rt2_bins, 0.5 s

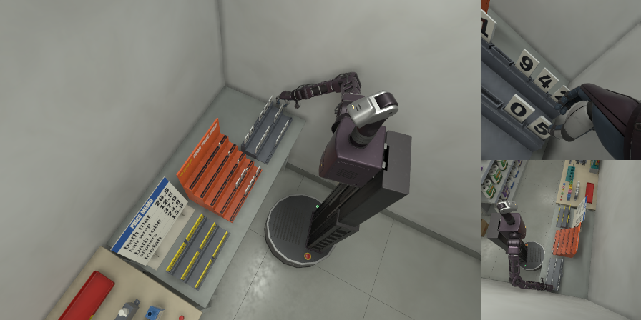R 366 -511 143, 14 -2 -99, 97 -19 14, 26, tips 13 20 105, 20 59 106, 6 59 105, -8 34 55, -18 33 50. Base. Camera 278 558 1483, 14 -42 -90, -95 -30 -1

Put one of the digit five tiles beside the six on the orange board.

0 128 128 124 128 128 128 172 128 128 128 128 128 128 128 128 128 128 128 128 128 128 128 128 128 128
